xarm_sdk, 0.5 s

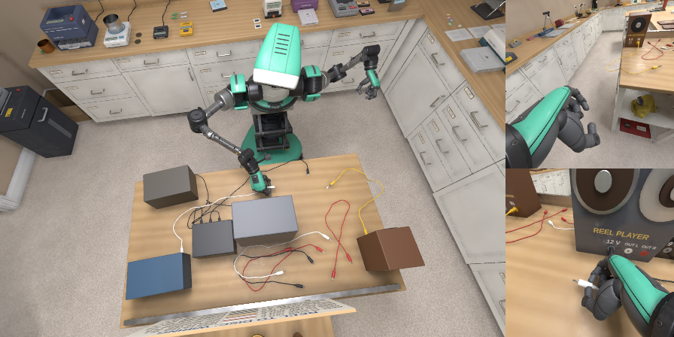R 658 -102 32, 2 52 -85, 99 -14 -6, 0, tips 18 35 107, 18 56 109, 7 44 67, -9 41 60, -21 40 54. L 248 453 144, 27 -39 -88, -82 -57 0, 15, tips 17 -26 106, 17 -68 107, 6 -43 75, -10 -40 66, -21 -39 59. Base. Camera 1047 -177 1110, -43 0 -90, 11 99 -5
right.set_servo_cartesian([657.8, -101.5, 32.2, -175.9, -31.1, 80.0])
right.set_gripper_position(2)
right.move_thumb(18.2, 34.7, 106.6)
right.move_index(18.4, 56.1, 108.7)
right.move_middle(6.5, 43.8, 67.4)
right.move_ring(-9.5, 40.6, 60.1)
right.move_little(-20.7, 40.3, 54.4)
left.set_servo_cartesian([247.8, 452.9, 144.4, 179.9, -28.2, -54.9])
left.set_gripper_position(132)
left.move_thumb(17.0, -25.8, 106.1)
left.move_index(17.2, -68.0, 107.3)
left.move_middle(6.4, -43.4, 74.5)
left.move_ring(-10.3, -39.9, 65.9)
left.move_little(-21.5, -39.2, 59.5)
base.move(0.0, 0.0, 0.0)

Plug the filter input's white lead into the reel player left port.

right.set_servo_cartesian([664.8, -123.5, 47.9, -171.3, -30.8, 57.4])
right.set_gripper_position(4)
right.move_thumb(19.1, 46.7, 99.5)
right.move_index(21.4, 42.1, 99.7)
right.move_middle(6.6, 44.8, 62.4)
right.move_ring(-10.4, 41.6, 56.4)
right.move_little(-21.1, 41.2, 51.1)
left.set_servo_cartesian([247.9, 452.9, 144.5, 179.9, -28.2, -54.9])
left.set_gripper_position(131)
left.move_thumb(17.0, -25.9, 106.0)
left.move_index(17.4, -67.1, 107.6)
left.move_middle(6.4, -43.5, 73.8)
left.move_ring(-10.4, -39.9, 65.9)
left.move_little(-20.7, -39.1, 59.1)
